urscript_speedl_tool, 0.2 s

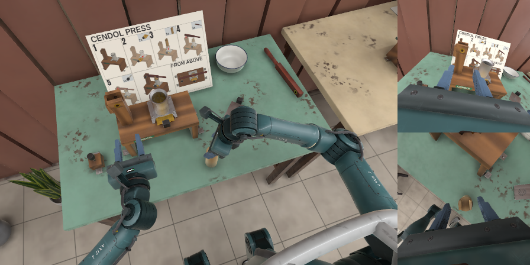R 38 694 302, -32 94 12, 36 0 93, 63. L -196 596 270, -30 20 93, 95 0 30, 44. Base. Camera 848, 0 89 45, 100 0 0

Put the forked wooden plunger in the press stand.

speedl(in_tool([-0.061, -0.004, 0.125, 0.01, 0.03, 0.05]), a=5) # right
rq_move(109) # right
speedl(in_tool([0.000, 0.000, 0.000, 0.00, 0.00, 0.00]), a=5) # left
rq_move(152) # left
set_base([0.000, 0.000, 0.00])
